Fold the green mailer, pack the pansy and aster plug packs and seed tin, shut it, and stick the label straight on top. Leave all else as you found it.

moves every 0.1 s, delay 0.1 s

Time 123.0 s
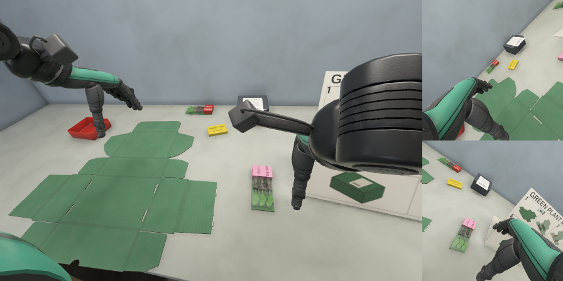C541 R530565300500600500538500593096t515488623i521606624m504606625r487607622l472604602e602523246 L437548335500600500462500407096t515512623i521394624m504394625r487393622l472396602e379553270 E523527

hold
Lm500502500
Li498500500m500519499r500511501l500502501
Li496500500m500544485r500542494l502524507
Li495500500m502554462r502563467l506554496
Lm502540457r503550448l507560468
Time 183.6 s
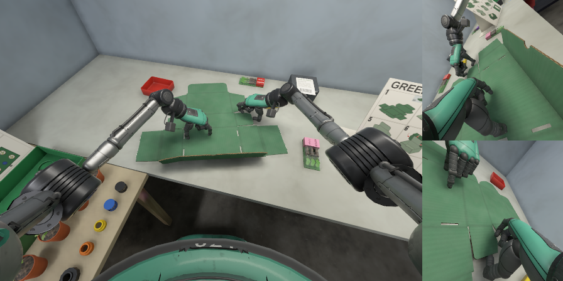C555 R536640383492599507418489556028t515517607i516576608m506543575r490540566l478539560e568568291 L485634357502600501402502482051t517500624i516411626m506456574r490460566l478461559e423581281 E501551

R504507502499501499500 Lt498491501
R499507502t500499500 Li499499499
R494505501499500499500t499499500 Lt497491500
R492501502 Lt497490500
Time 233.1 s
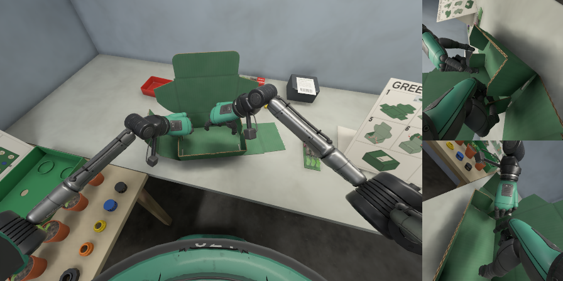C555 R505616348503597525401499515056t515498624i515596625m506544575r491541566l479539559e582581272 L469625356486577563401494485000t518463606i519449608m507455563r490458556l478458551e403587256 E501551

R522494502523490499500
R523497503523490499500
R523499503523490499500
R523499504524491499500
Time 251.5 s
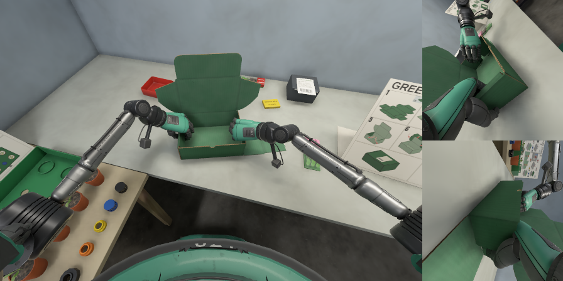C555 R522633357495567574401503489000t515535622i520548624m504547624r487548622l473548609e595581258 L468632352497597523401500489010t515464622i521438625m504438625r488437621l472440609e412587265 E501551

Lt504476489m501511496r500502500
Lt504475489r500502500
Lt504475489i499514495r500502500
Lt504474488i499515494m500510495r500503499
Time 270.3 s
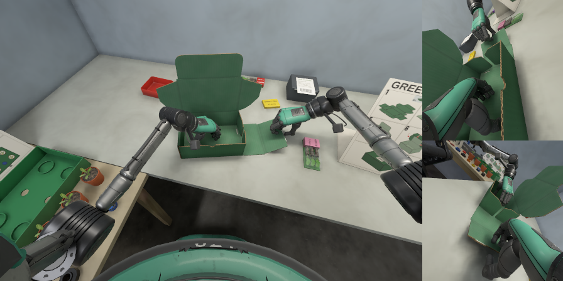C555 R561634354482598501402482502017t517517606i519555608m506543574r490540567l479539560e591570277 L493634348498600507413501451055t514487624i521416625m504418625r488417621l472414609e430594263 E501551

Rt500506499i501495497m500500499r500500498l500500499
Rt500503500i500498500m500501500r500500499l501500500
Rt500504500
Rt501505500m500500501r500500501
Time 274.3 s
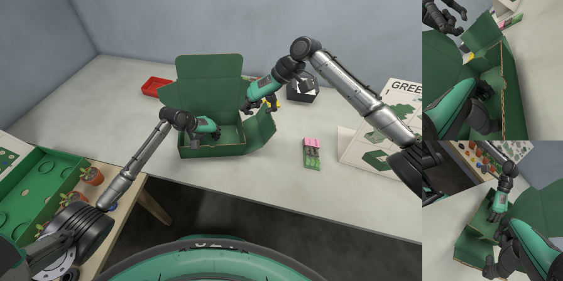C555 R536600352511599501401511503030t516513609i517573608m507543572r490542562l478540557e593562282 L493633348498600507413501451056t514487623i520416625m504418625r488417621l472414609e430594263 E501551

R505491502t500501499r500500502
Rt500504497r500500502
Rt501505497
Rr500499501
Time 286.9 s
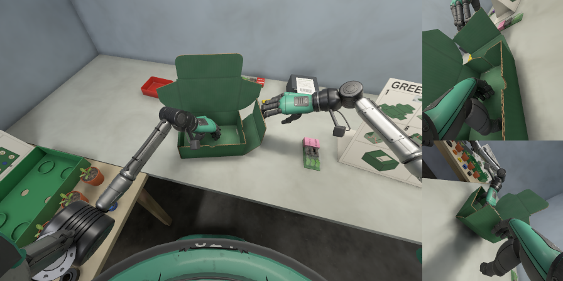C555 R549613355474592530404471505071t515504624i521590625m504590625r488591622l472592608e601572263 L493634348498600507413501451056t514487624i521416625m504418625r488417621l472414609e430594263 E501551

R474495503499496502500
R474496503499496502500
R474497503499496503500
R474499503499497502500
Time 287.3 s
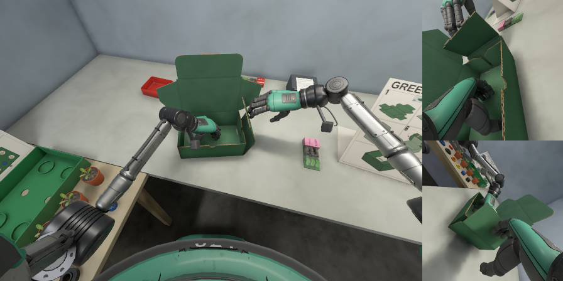C555 R539611356470591527405469499070t515504624i521589625m504590625r488591622l472592608e597574267 L493634348498600507413501451056t514487624i521416625m504418625r488417621l472414609e430594263 E501551

R475505501499498502500
R476511501
R478515501
R479515501500500501500i501501501
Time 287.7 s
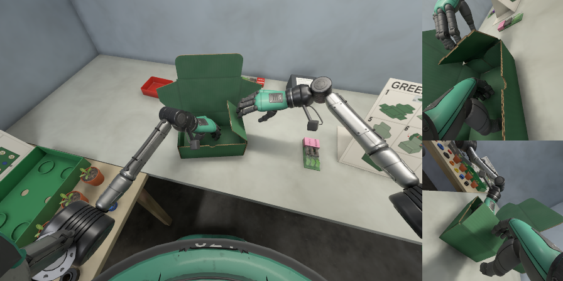C555 R529613356467591526406466497070t515504624i521589625m504590625r488591622l472592608e592576269 L493634348498600507413501451056t514487624i520416625m504418625r488417621l472414609e430594264 E501551

R485510500
hold
hold
R500502502
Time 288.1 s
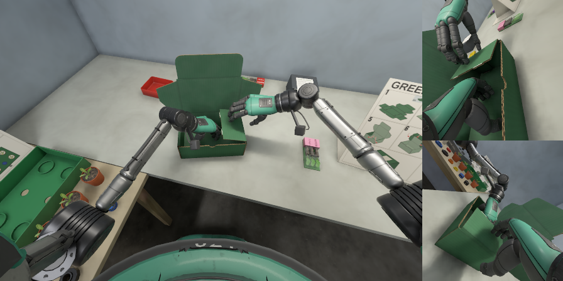C555 R524616355466590526406465497071t515504624i521590626m504590625r488591622l472592608e591578269 L493634348498600507413501451056t514487624i521416625m504418625r488417621l472414609e430594264 E501551

hold
Rt500503500m500497500r500498500l500498501
R497503502500501500500t500505500i500498499m500495500r500496500l500496501
R494505503501501500500t500505500m500495500r500495500l500496501
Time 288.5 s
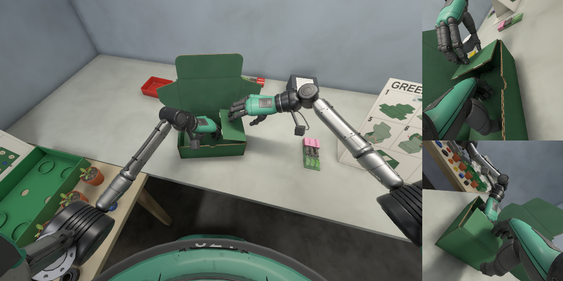C555 R523616355466590526406465498067t515506624i521590626m504587625r488589622l472589609e590578269 L493634348498600507413501451056t514487624i520416625m504418625r488417621l472414609e430594264 E501551

R492507503t500505500i500496500m500495500r500495500l500496500
R492507504501500500500t500505500i500494500m500495500r500495500l500500499
R493507504502501499500t500504500i500494500m500495500r500495500l499502499
R494508503t500504500i500495500m500495500r500495500l499503498
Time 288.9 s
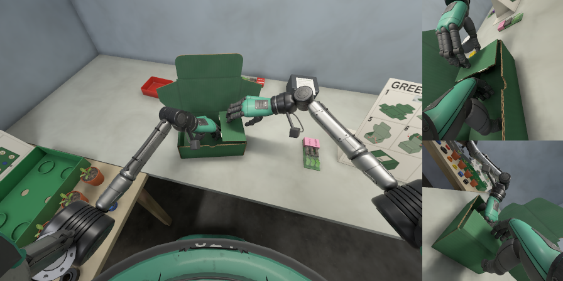C555 R520618356466590528406465497055t515512624i521585625m504581625r488582622l473582611e589579269 L493634348498600507413501451056t514487624i521416625m504418625r488417621l472414609e430594264 E501551

R496510502501501495500t500504500i500495500m500495500r500495500l499503498e501498502
R498513502501500491500t500504500i500495500m500495500r500495500l499504498
R499514502501500488500t500504500i500499500m500495500r500495500l499508498
R500515502501501488500t500504500i500501500m500501500r499495500
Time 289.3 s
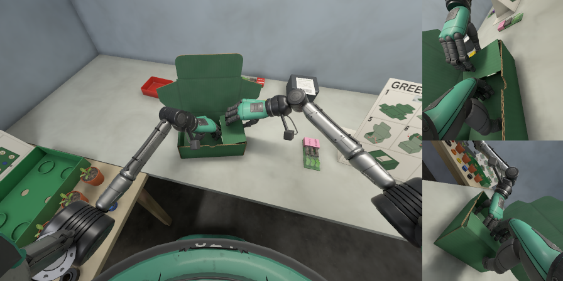C555 R520623356476592530403475497046t515517624i521580625m504575625r488576622l473584611e589578270 L493634348498600507413501451056t514487624i520416625m504418625r488417621l472414609e430594264 E501551

R500514502500501489500t500504500r499495500
R501515501500500490500t500505499i500496500m500498500r500498500
R501514502499500491500t500505499
R502513502498500491500t500505499i500495500
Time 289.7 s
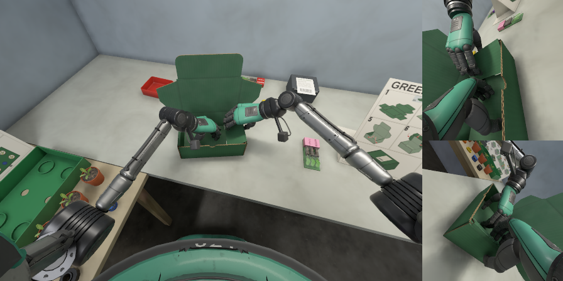C555 R521628356489595531401490498040t515521624i521578625m504575625r488572622l472590609e588577272 L493634348498600507413501451056t514487624i520416625m504418625r488417621l472414609e430594264 E501551

R502512502498500492500t501505500i500497500m500497500r500498500
R502512502498500493500i500497500m500497500
R502510502498500495500i500497500m500496500r500497500
R503507502497500498500t500502500i500497500m500496500r500497500
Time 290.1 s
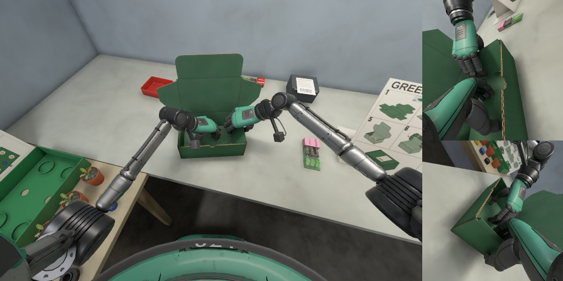C555 R522632356498596528400499498033t516526624i521575625m504572625r488570622l472590609e587577274 L493634348498600507413501451055t514487624i521416625m504418625r488417621l472414609e430594264 E501551

R504506502497500499500t500503500i500497500m500496500
R504506503497500500500i500497500m500496500
R504506503497500500500t500504499i500496499m500495499
R505506502497500500500t500505499i500495499m500495499
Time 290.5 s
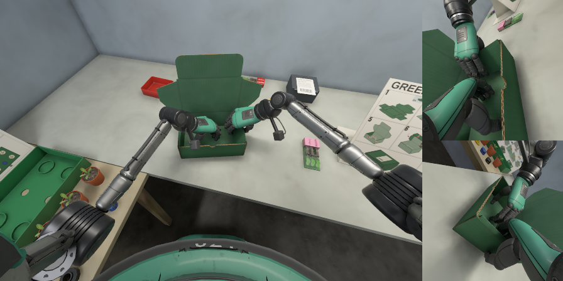C555 R523634356498597525400499497027t516529624i521572625m504570625r488569622l472590609e585576276 L493634348498600507413501451055t514487623i521415625m504418625r488417621l472414609e431594264 E501551

Rt500505498m500495499r500498499
R503504502t500505499i500496500m500495500
Rt500505499i500495500m500494500
Rt500506499i500495499m500494499
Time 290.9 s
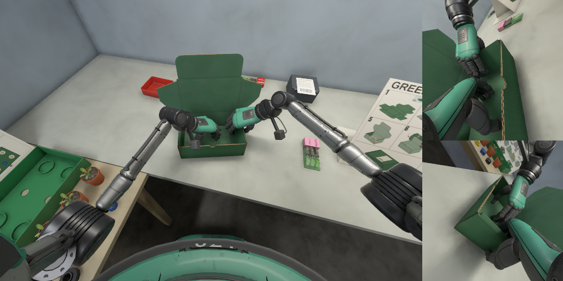C555 R523634356498597523400499497021t516533623i521569625m504568625r488568621l472590609e585576276 L493634348498600507413501451055t514487624i521415625m504418625r488417621l472414609e431594264 E501551

Rt501507498i500494498m500493498
Rt501509497i500493498
Rt501509497m501493498
Rt501510497i500493499m501493498r500499500
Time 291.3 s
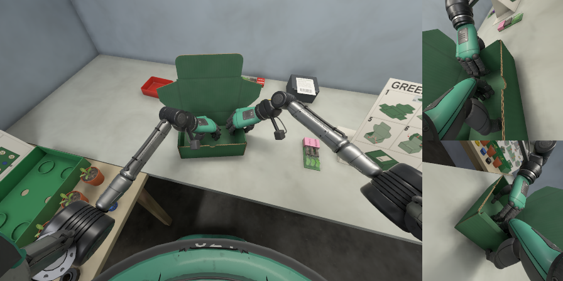C555 R523634356499597523400499497018t516534622i521567624m504567625r488567621l472590609e585576276 L493634348498600507413501451055t514487623i521415625m504418625r488417621l472414609e430594264 E501551

Rt501511497
Ri500493498m500492498r500499500
Rt501513496i499492498r500498500
Rt502513496i499491498m500491498l500499500
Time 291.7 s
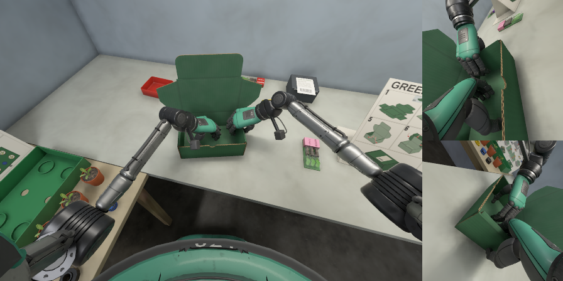C555 R523634356499597523400499497016t515536622i521566625m504566625r488567621l472590609e585576276 L493634348498600507413501451055t514487623i521416625m504418625r488417621l472414609e430594264 E501551

Rt502514495i499491498m500491497
Rt502516494i500490497m500490497r500497499
Rt502517494i500490497l500498500
Rt503518493i500489497
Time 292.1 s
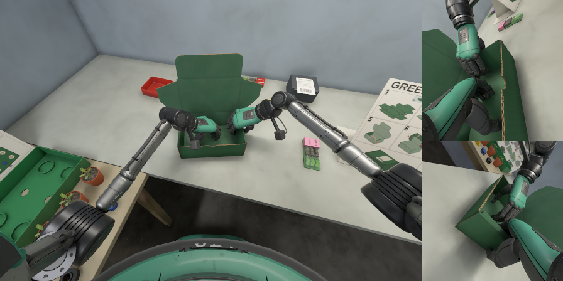C555 R524635356499597523400499497013t515537622i521564624m503564625r487565621l472588609e585576276 L493634348498600507413501451055t514487623i521416625m504418625r488417621l472414609e430594263 E501551

Rt503519493m501490497
Rt503520492i500489496m501490496l500498500
Rt503521491i500488496m501489496
Rt503522491i499488496r500498500l500498500
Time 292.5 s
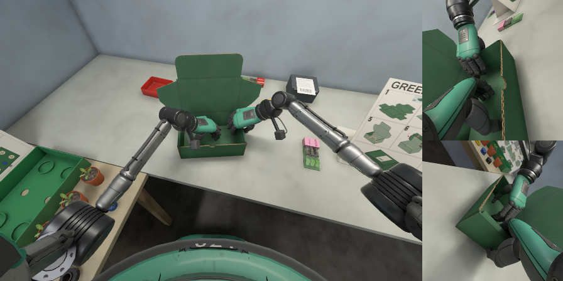C555 R524635356499597523400499497011t515537622i521563624m504563625r487564621l472585609e585576276 L493634348498600507413501451056t514487623i520416625m504418625r488417621l472414609e430594263 E501551

Rt503523490i499487496m500489496l500498500
hold
Rt504525488i500486495m501488495r500497499l500498500
hold
